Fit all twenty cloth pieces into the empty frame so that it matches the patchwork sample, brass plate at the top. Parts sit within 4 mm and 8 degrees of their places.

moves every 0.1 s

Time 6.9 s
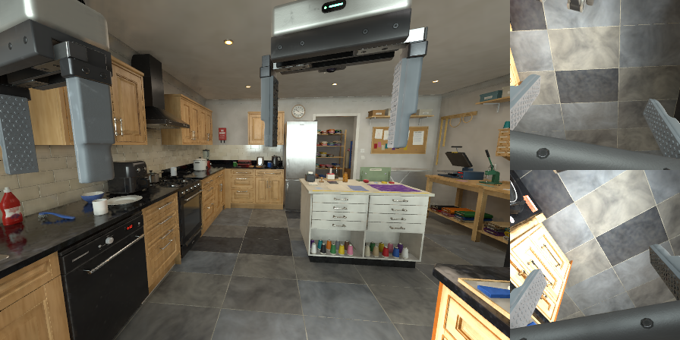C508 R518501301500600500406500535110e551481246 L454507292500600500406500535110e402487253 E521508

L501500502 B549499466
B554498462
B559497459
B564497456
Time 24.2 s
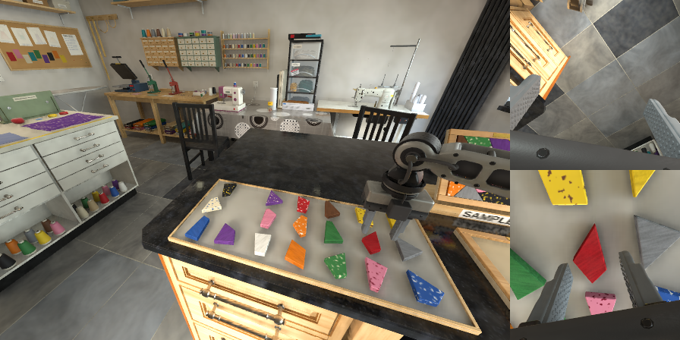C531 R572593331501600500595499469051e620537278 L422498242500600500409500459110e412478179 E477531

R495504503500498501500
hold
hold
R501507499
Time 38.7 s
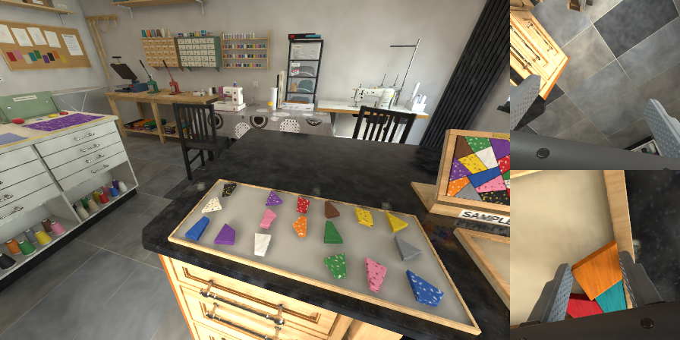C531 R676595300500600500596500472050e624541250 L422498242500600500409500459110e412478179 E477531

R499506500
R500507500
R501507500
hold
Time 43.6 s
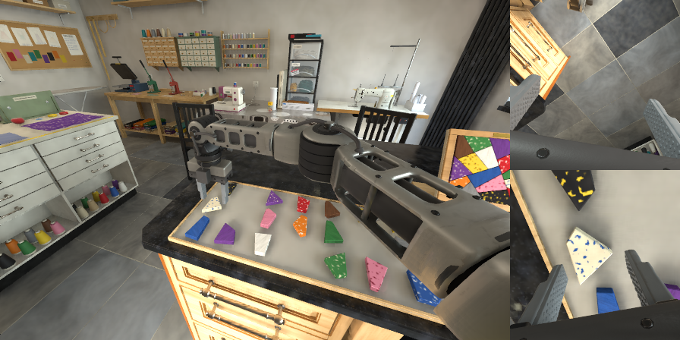C531 R467594362500600499595500470062e529535324 L422498242500600500409500459110e412478179 E477531

hold
hold
hold
hold
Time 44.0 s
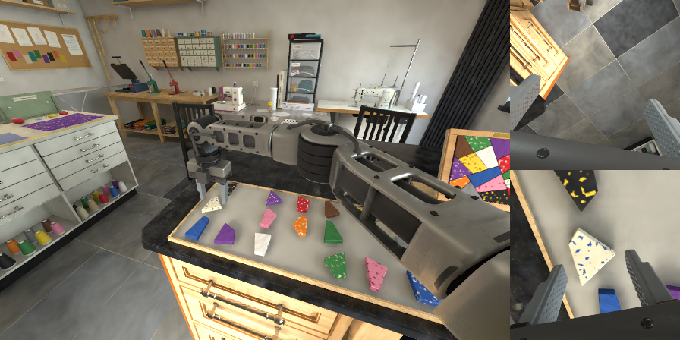C531 R467594362500600500595500470062e528535324 L422498242500600500409500459110e412478179 E477531

R500507501
R500514501500499500500
R500514500
R500509500
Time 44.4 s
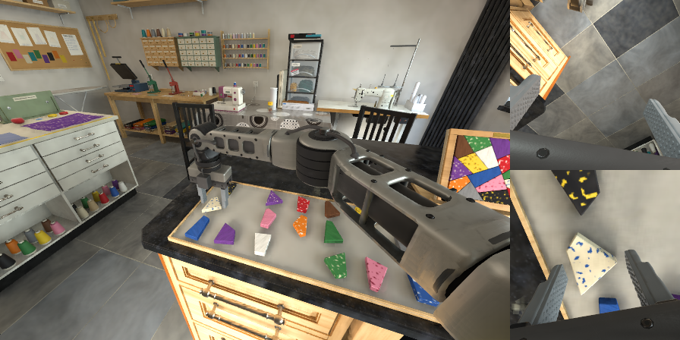C531 R467598363500600500596500471062e528538324 L422498242500600500409500459110e412478179 E477531

R500504500
hold
hold
R500500500500500500481
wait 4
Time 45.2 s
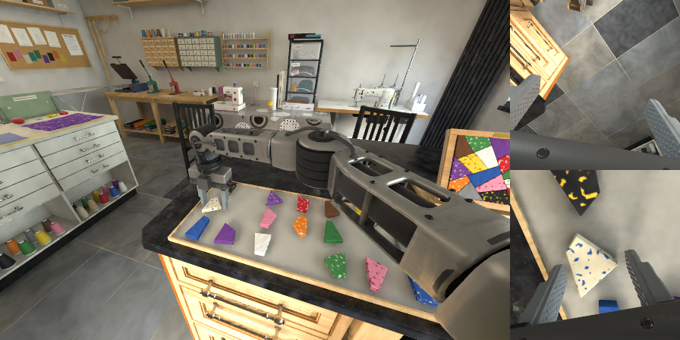C531 R467599363500600500596500471058e527538324 L422498242500600500409500459110e412478179 E477531

hold
hold
hold
R500497500500500500493
R500491500500500500504
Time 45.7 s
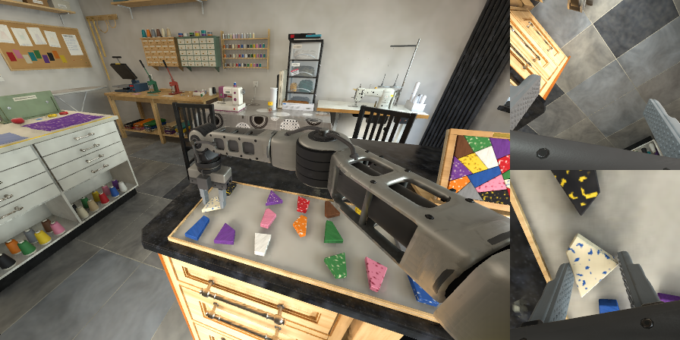C531 R467598363500600500596500471048e527538324 L422498242500600500409500459110e412478179 E477531

R500485500
R500483500
R500487500
hold
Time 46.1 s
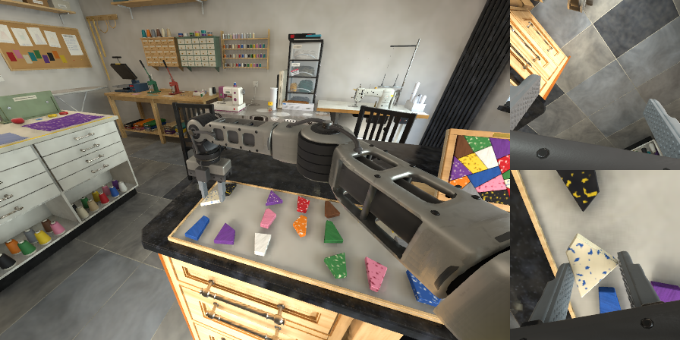C531 R467592363500600500596500471048e528535324 L422498242500600500409500459110e412478179 E477531

R500499500
R500500500
hold
R504498499
R510494496500498500500
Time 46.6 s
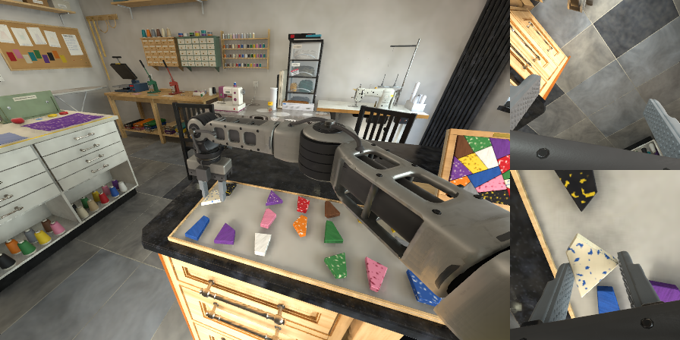C531 R468592362500600500596500471048e529534324 L422498242500600500409500459110e412478179 E477531

R521492493500496500500
R534492489500494500500
R547494484500492500500
R556494481499490500500
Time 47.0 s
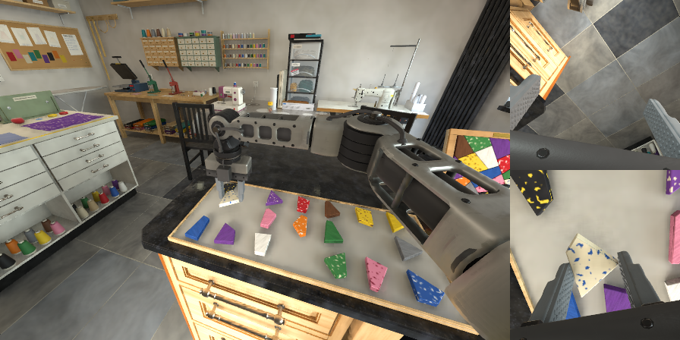C531 R484589357500600501598500481048e547532327 L422498242500600500409500459110e412478179 E477531

R560495479499489500500
R561496479499489500500
R561497479499489499500
R562497479499489499500
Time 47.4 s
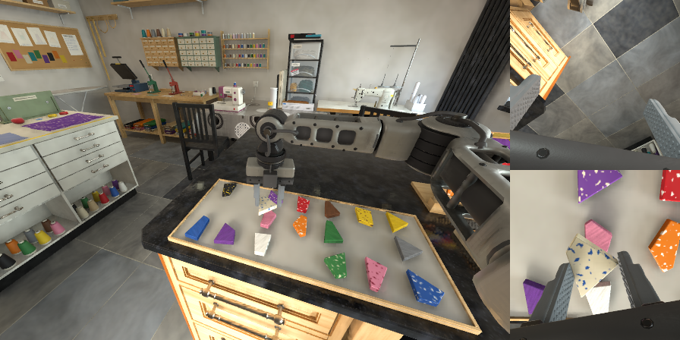C531 R510587349500600501600500497048e575532323 L422498242500600500409500459110e412478179 E477531

R562497479499489499500
R562498478499489500500e554499466
R561499479499489500500
R561500479499489499500
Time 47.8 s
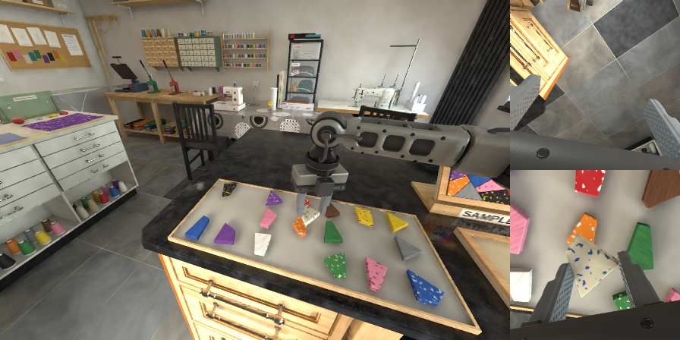C531 R537586340499600500599501513048e599532309 L422498242500600500409500459110e412478179 E477531

R562500479499489499500
R562500479499489500500
R561500479500489500500
R561501479500489499500
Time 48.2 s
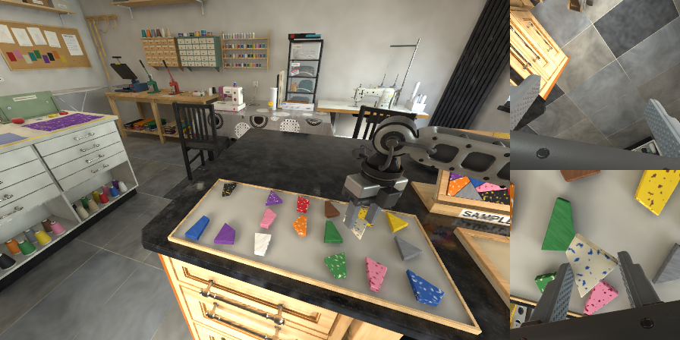C531 R564586331499600501595501530048e616536286 L422498242500600500409500459110e412478179 E477531

R561501479499489499500
R561500480499490499500
R561500480500490499500e510510445
R561500479500489500500e505510449
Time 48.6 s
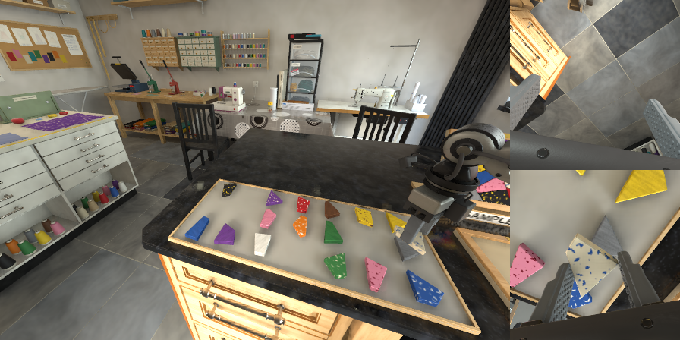C531 R590586323500600500590500544048e624541262 L422498242500600500409500459110e412478179 E477531

R561501479500489500500e501508454
R561502479500489499500e498506462
R560502480500489499500e497504467
R560503480500489500500e496503473
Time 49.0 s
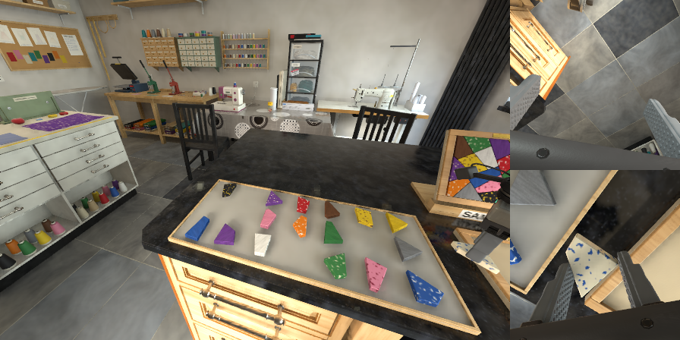C531 R617587314499600500581500558048e624543244 L422499242500600500409500459110e412478179 E477531

R561504479500489499500e496500478
R561505479500488499500e497499484
R561506480499488499500e498499490
R561507480500489499500e500497497
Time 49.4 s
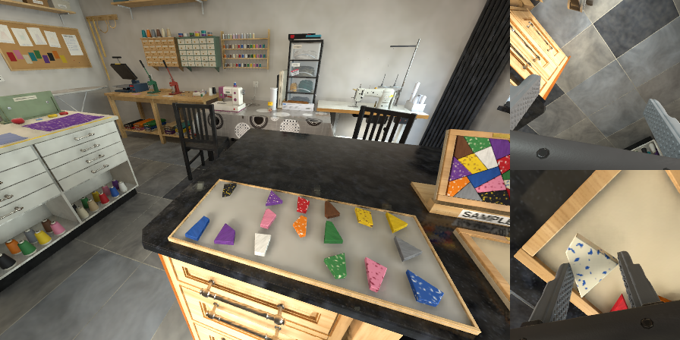C531 R643589305499600500571501571048e622544237 L422499242500600500409500459110e412478179 E477531

R557507481500490499500e501498502
R551507483500491499500
R540508488500492499500
R527508493500495499500
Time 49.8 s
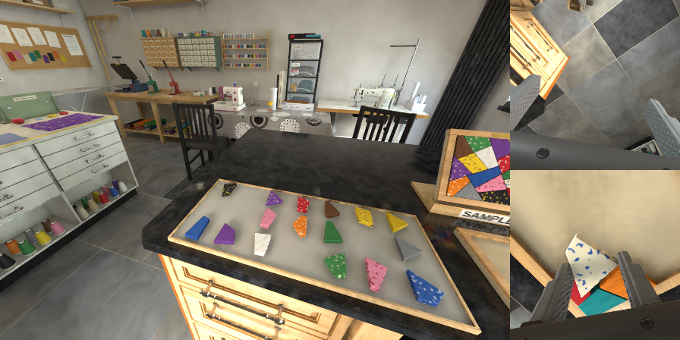C531 R663593298499600500562500579048e623542239 L422498242500600500409500459110e412478179 E477531

R514506497500497499500
R505503499
hold
R500500501
hold
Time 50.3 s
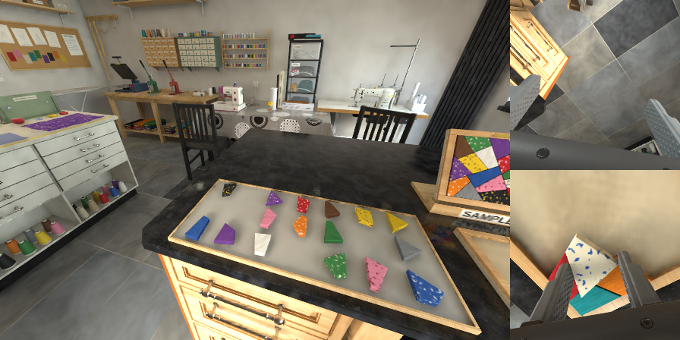C531 R666594298500600500560500580048e623542240 L422498242500600500409500459110e412478179 E477531

hold
R500502501
R500504501
R499506501
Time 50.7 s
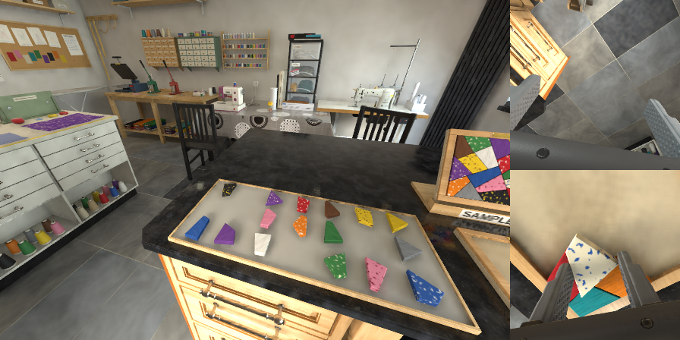C531 R666595298500600500560500580048e623542240 L422498242500600500409500459110e412478179 E477531

R500506500
R501506498
R501505497
hold
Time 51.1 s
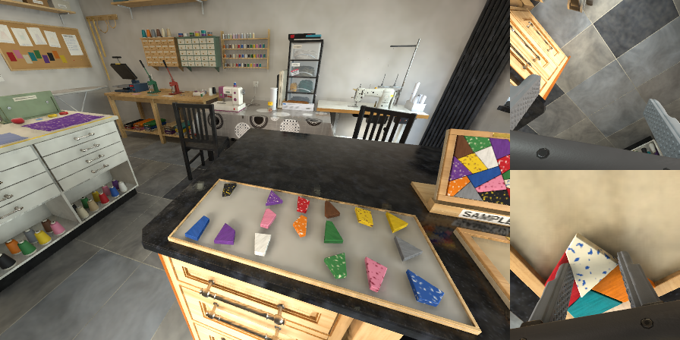C531 R666597298500600500560500580048e623543240 L422498242500600500409500459110e412478179 E477531

hold
hold
R500500500500500500510
R500500500500500500507
hold
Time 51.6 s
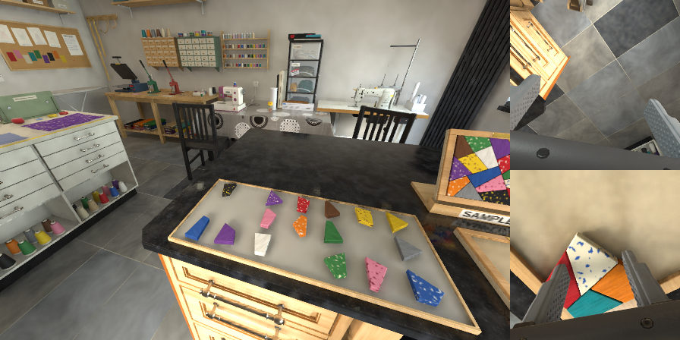C531 R666597298500600500560500580055e623543239 L422498242500600500409500459110e412478179 E477531

hold
R500496500
R500489500
R500488500
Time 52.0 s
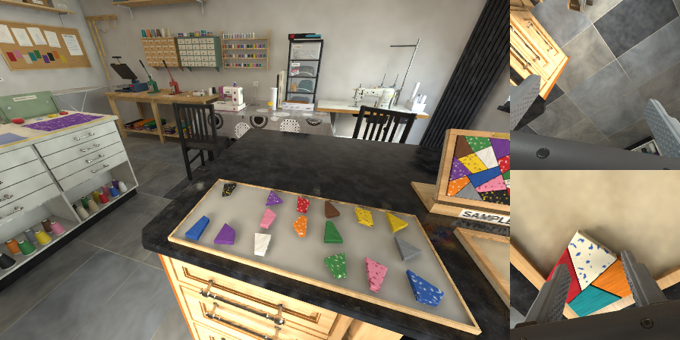C531 R666594298500600500560500580055e623542239 L422498242500600500409500459110e412478179 E477531

hold
hold
hold
B500500505
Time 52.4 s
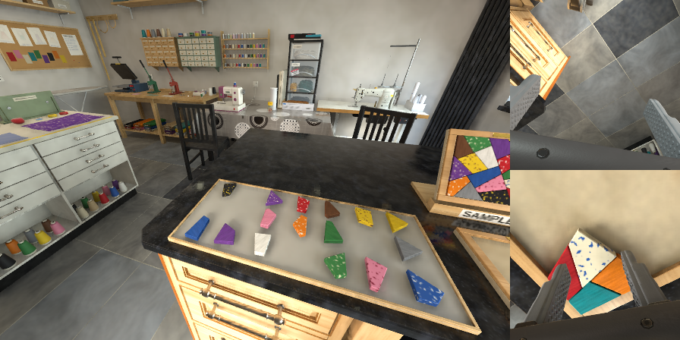C531 R666594298500600500560500580055e623542239 L422498242500600500409500459110e412478179 E477531

R500499500 B500500519
R500499501 B500500537
R499500502 B500500551
L499500499 B500500555
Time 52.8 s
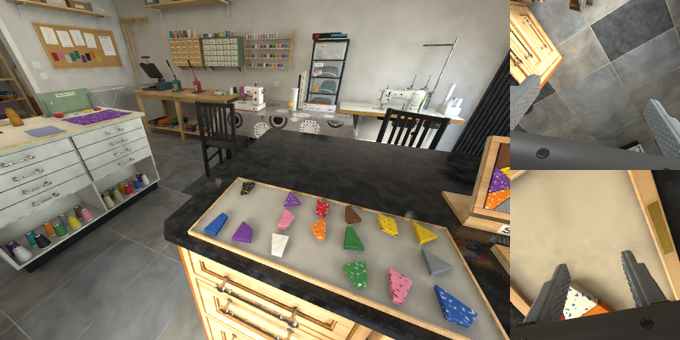C531 R666594298500600500560500580055e624542237 L422498242500600500409500459110e411478181 E477531

B500500549
B500500534
L501500501 B500500515
R501500498
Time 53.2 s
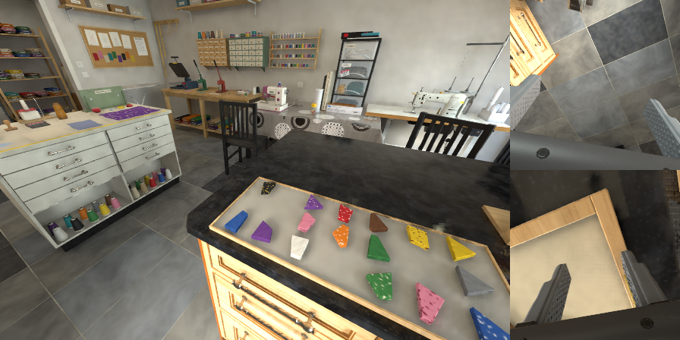C531 R666594298500600500560500580055e623542240 L422498242500600500409500459110e412478179 E477531

hold
hold
hold
hold
R494496503500499500500
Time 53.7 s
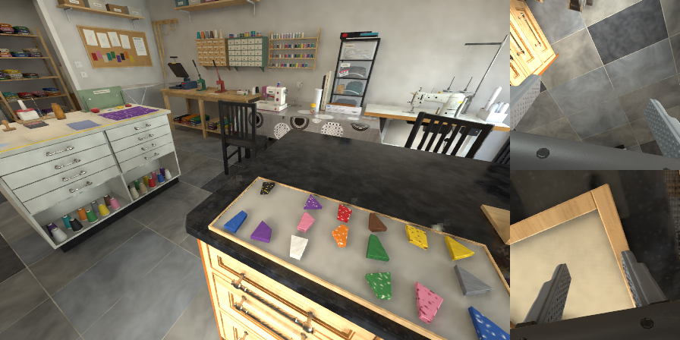C531 R666594298500600500560500580055e623542239 L422498242500600500409500459110e412478179 E477531

R486492508500498500500
R474491515500496500500
R463492522500495500500
R453494528500494500500e501500505
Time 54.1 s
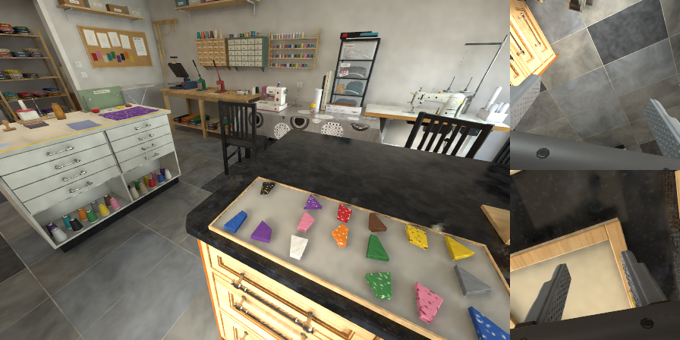C531 R655590304501600500556500583055e623540239 L422498242500600500409500459110e412478179 E477531

R447495531500492500500e502502511
R444496532500492501500e503501517
R443496533500492501517e503500522
R444497533500492500500e503499527
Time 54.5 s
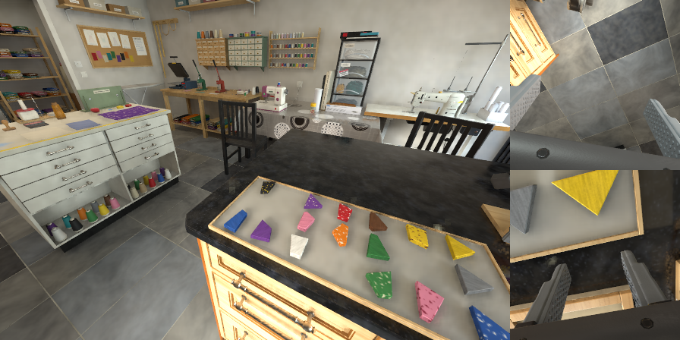C531 R631588317500600500546500589059e624540245 L422498242500600500409500459110e412478180 E477531

R444497533500492500500e502497531
R444499532500492501500e500498538
R444499533500492501500e498496542
R444500533500492501500e495496545
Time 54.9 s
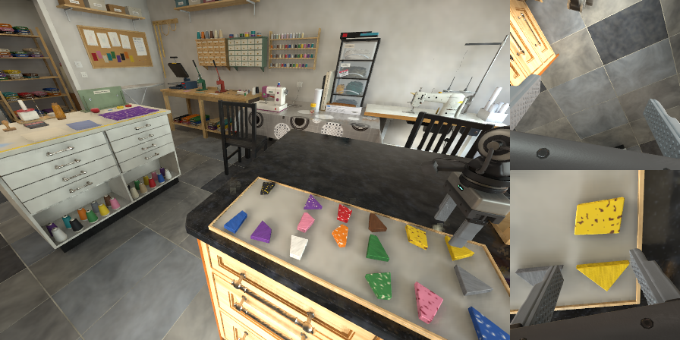C531 R607587331501600500535500594072e624539261 L422498242500600500409500459110e412478179 E477531

R444500533500492500500
R444500533501492500500
R444501532500491501500
R445500532500492501500
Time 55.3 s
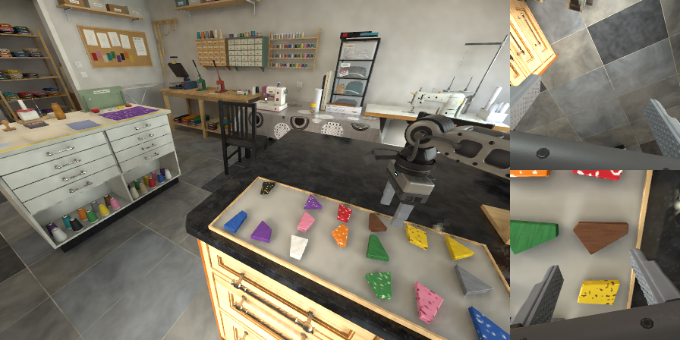C531 R582587345500600500523500597072e618537282 L422498242500600500409500459110e412478179 E477531

R444500532500492500500
R444500533501492500500
R444501533501492500500e464494545
R445501533501492500500e460493543
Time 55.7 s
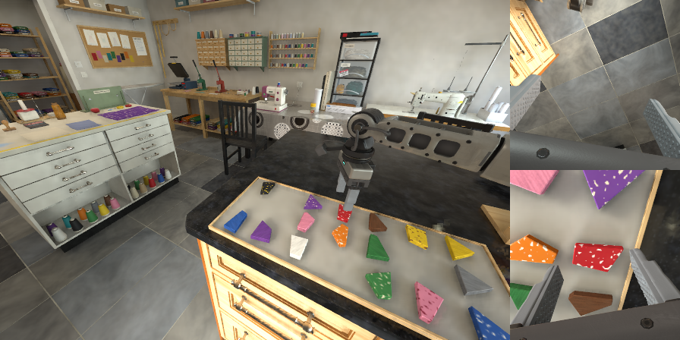C531 R558588358501600499511500599072e604535304 L422498242500600500409500459110e412478179 E477531

R445502533501492500500
R444504532500492501500
R444505532500492501500
R444506533501491500500
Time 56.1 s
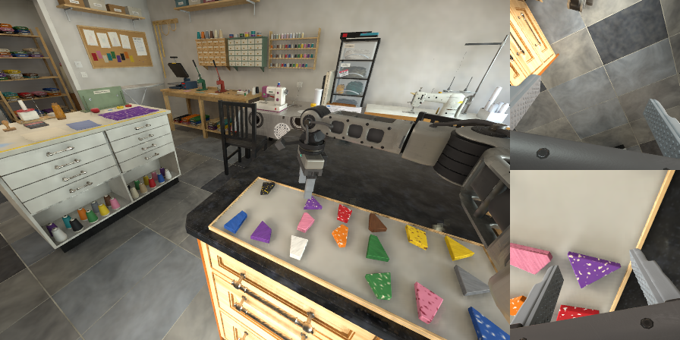C531 R533590372500600499499501600072e583534320 L422498242500600500409500459110e412478179 E477531

R445506533501491500500
R450506529501493500500
R458507525501494500500
R471508518501496500500
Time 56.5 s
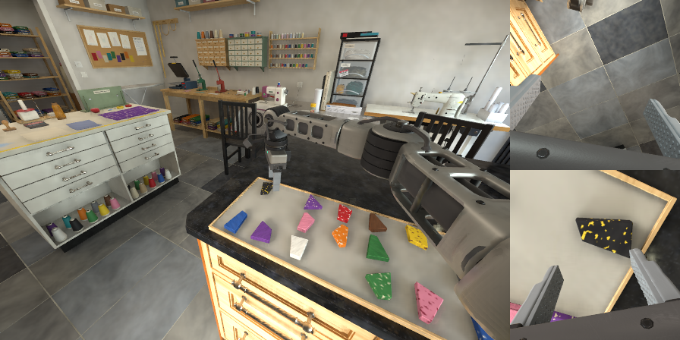C531 R511592384501600499488501599072e555536327 L422498242500600500409500459110e412478179 E477531

R483508512501497500500
R493505506
hold
R501500501
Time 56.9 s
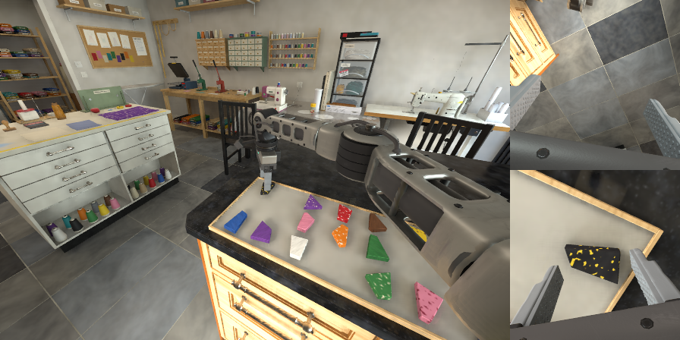C531 R506595387501600500486500599072e547537327 L422498242500600500409500459110e412478179 E477531

hold
hold
R500507500
R500513500
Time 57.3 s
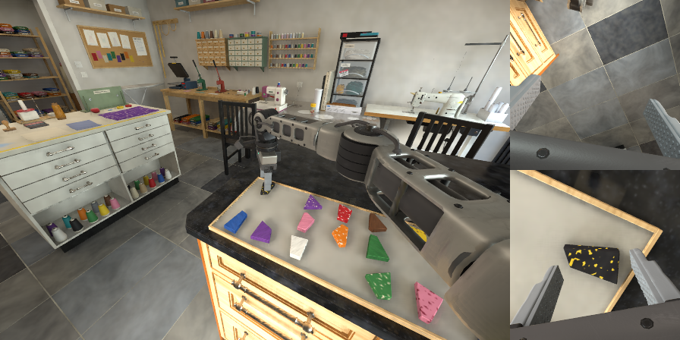C531 R507596387501600500486500599072e547538327 L422498242500600500409500459110e412478179 E477531

R500513500
R500508500
R500504500
hold
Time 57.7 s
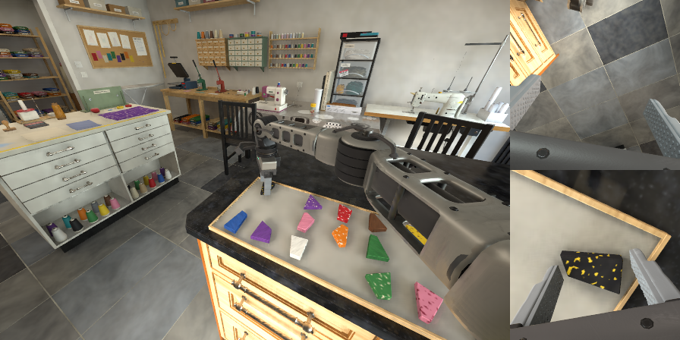C531 R507600387501600500486500599072e547540327 L422498242500600500409500459110e412478179 E477531

hold
R500500500500500501481
hold
hold
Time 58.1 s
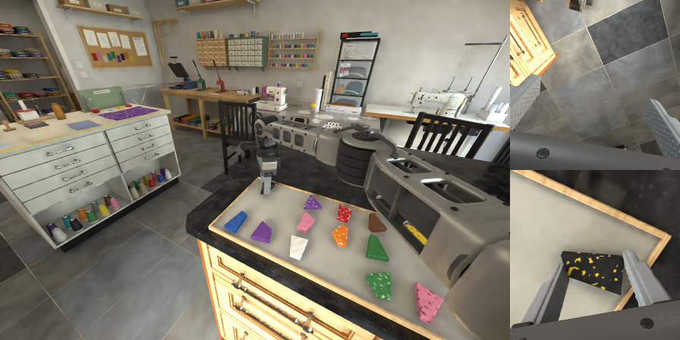C531 R507600387500600500486500599059e547540327 L422498242500600500409500459110e412478179 E477531

hold
R500499500
R500494500500500499492
R500487500
R500484500
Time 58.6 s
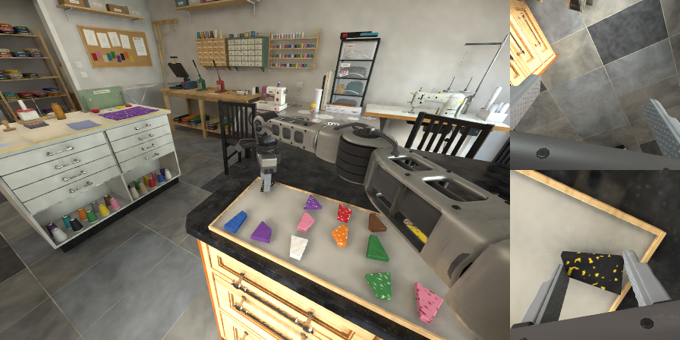C531 R507596387501600500486500599059e547538327 L422498242500600500409500459110e412478179 E477531

R500484500
R500490500
hold
R500500500
hold
B500500499
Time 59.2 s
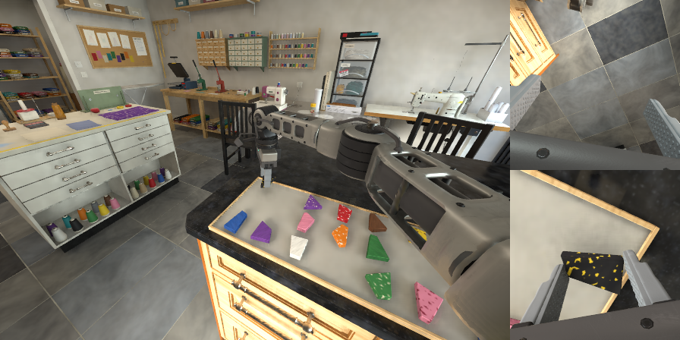C531 R507593387501600500486500599059e547536327 L422498242500600500409500459110e412478179 E477531

B500500489
B500500472
R502500500 L501500501 B500500455
R503501500 B500500445
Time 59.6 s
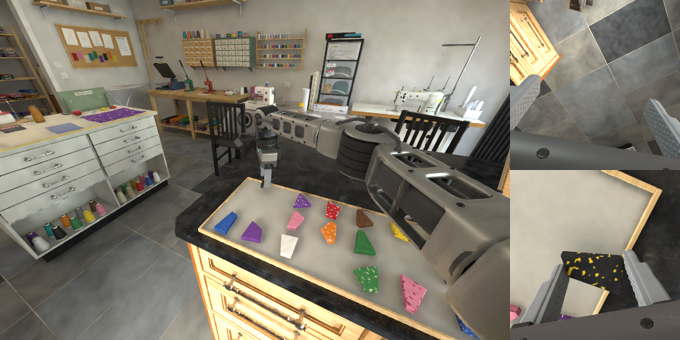C531 R507592387501600500486500599059e547536327 L422498242500600500409500459110e412478179 E477531

B500500443
B500500449
B500500463
R499499500 B500500482
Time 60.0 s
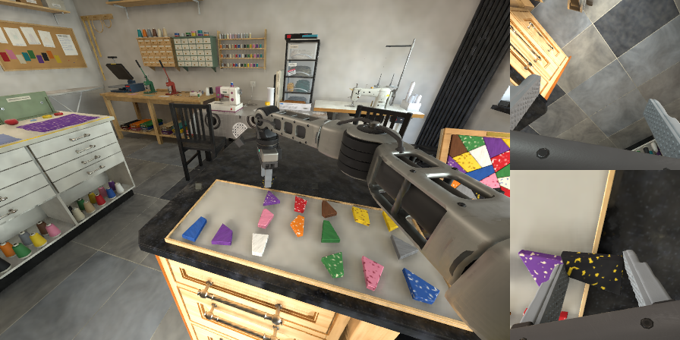C531 R507593387500600500486500599059e548536327 L422498242500600500409500459110e412478179 E477531

hold
R498499500 L499500499
R499500500
hold
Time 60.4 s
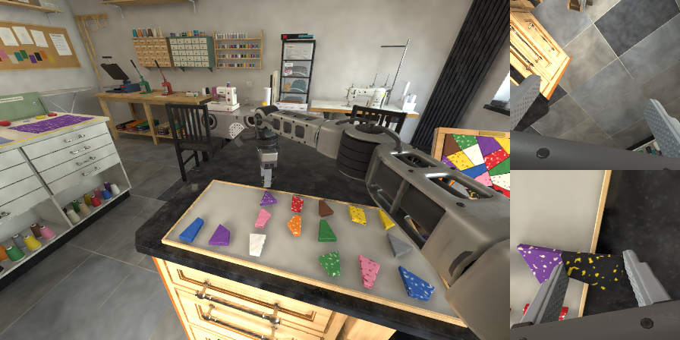C531 R507592387501600500486500599059e547536327 L422498242500600500409500459110e412478179 E477531

hold
R506495496500502500500
R513491491500504500500
R525490484500507500500
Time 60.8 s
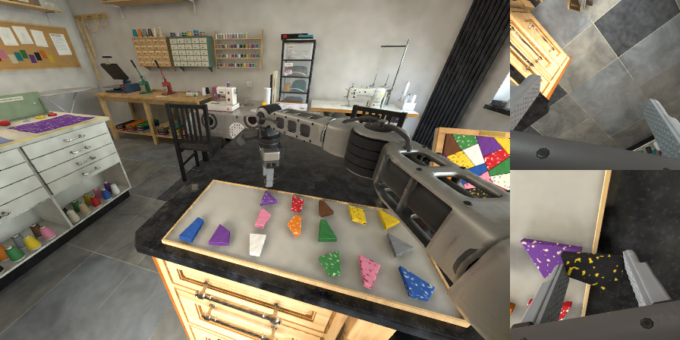C531 R509591385501600501488499599059e553535327 L422498242500600500409500459110e412478179 E477531

R536492476500509500500
R547493469499512500500
R552494465499514501500
R554495464499515501500
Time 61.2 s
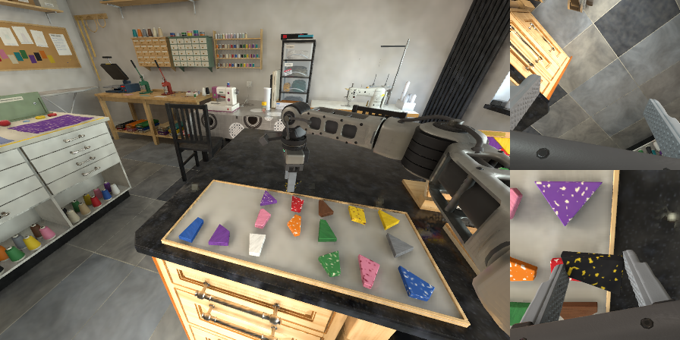C531 R528588373500600501505499600059e579534322 L422498242500600500409500459110e412478179 E477531

R555496464499515500500
R555497464499515500500
R555498464499515500500
R555498464499515500500
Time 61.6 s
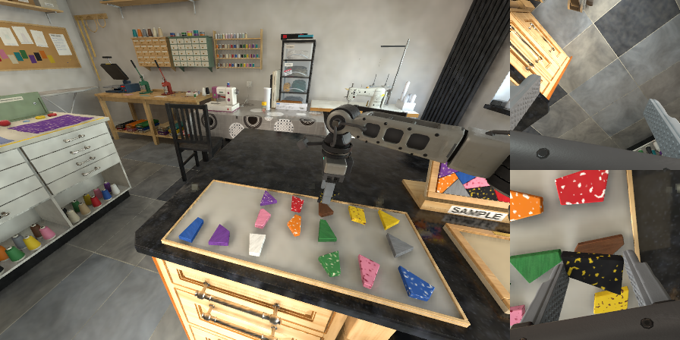C531 R552586358500600501527499596059e602535306 L422498242500600500409500459110e412478179 E477531

R555499464500515499500
R555500464500515499500
R554500464499515500500
R554500464499515500500
